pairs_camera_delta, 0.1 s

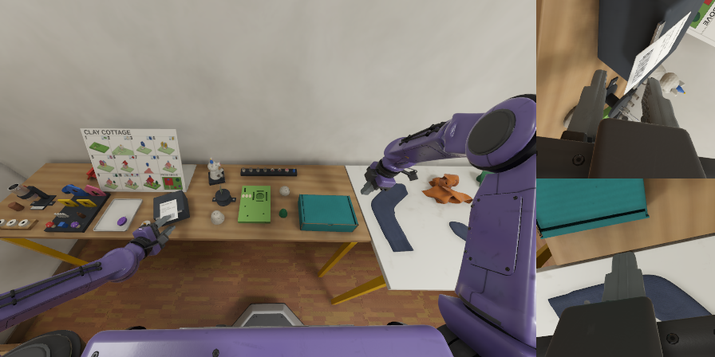R 383 50 702, -10 61 78, 4 -79 62, 0. L -385 174 688, 11 -31 94, -22 -93 -28, 36. Base. Head -1 50. Camera 1520, 0 -65 -76

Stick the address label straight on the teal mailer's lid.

R: position x=+0 y=+0 z=+0 grip=+1 | L: position x=-9 y=-20 z=+10 | base forward=+0 left=+0 turn_left=+0.0
